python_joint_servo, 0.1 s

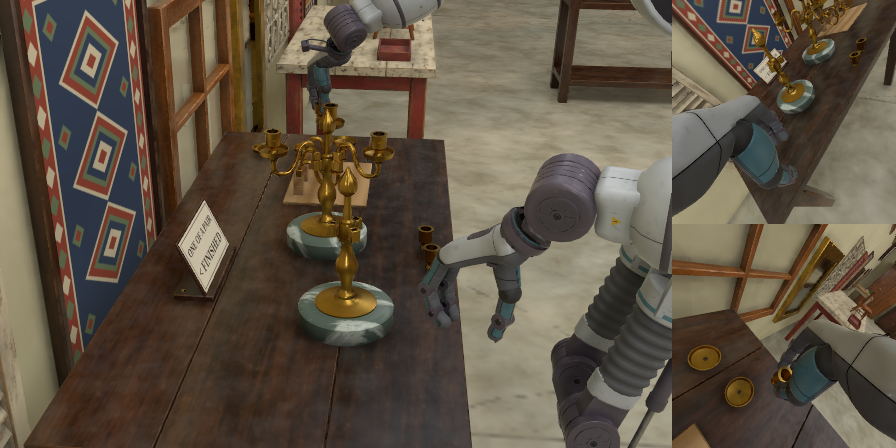R joints 88 67 -104 87 44 -66 104, 682 -621 115, 1 -1 -100, 45 -89 1, 17, tips 21 37 153, 30 78 155, 5 71 154. L joints -42 47 32 136 62 -53 -15, 311 407 136, -1 0 -100, -88 47 1, 50, tips 21 -23 153, 30 -93 154, 6 -93 154. Torso joints 548. Camera 371 1400 741, 12 -90 -43, -99 -14 1
right.servo_j([1.531, 1.167, -1.819, 1.518, 0.761, -1.149, 1.818])
right.gripper.move(0.017)
right.move_thumb(0.021, 0.037, 0.153)
right.move_index(0.030, 0.078, 0.155)
right.move_middle(0.005, 0.071, 0.154)
left.servo_j([-0.730, 0.829, 0.556, 2.370, 1.084, -0.927, -0.259])
left.gripper.move(0.050)
left.move_thumb(0.021, -0.023, 0.153)
left.move_index(0.030, -0.093, 0.154)
left.move_middle(0.006, -0.093, 0.154)
torso.move(0.548)

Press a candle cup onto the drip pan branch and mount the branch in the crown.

right.servo_j([1.545, 1.223, -1.800, 1.692, 0.734, -1.258, 1.878])
right.gripper.move(0.002)
right.move_thumb(0.023, 0.057, 0.147)
right.move_index(0.029, 0.063, 0.150)
right.move_middle(0.006, 0.065, 0.152)
left.servo_j([-0.730, 0.829, 0.557, 2.370, 1.084, -0.928, -0.258])
left.move_index(0.030, -0.092, 0.154)
left.move_middle(0.006, -0.094, 0.155)
